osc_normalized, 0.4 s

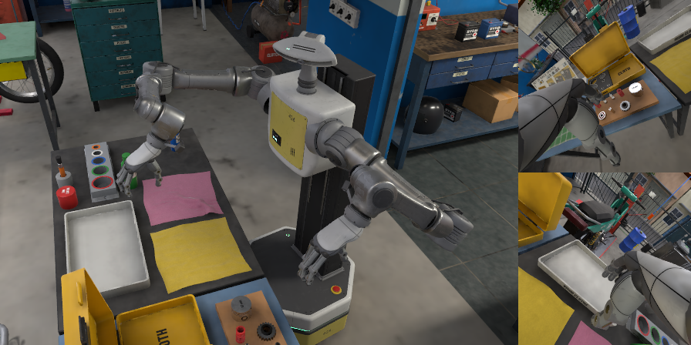R 654 16 207, 0 0 -100, 100 -4 0, 78, tips 11 4 134, 25 97 135, 6 100 135, -11 100 131. L 381 556 245, 0 0 -100, -100 0 0, 104, tips 9 10 133, 25 -112 135, 6 -113 135, -11 -113 131. Base. Camera 930 1114 1108, -42 -67 -61, -86 51 3

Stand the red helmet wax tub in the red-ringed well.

[0.327, -0.461, -0.175, -0.002, 0.011, -0.054, -0.31, 0.000, 0.055, 0.002, 0.000, -0.034, -0.001, 0.000, -0.009, 0.000, 0.000, 0.000, 0.000, 0.000, 0.000, 0.000, 0.000, 0.000, 0.000, -1.00, 0.000, 0.000, 0.000, 0.000, 0.000, 0.000, 0.000, 0.000, 0.000, 0.000, 0.000, 0.000, 0.000, 0.000, 0.000]
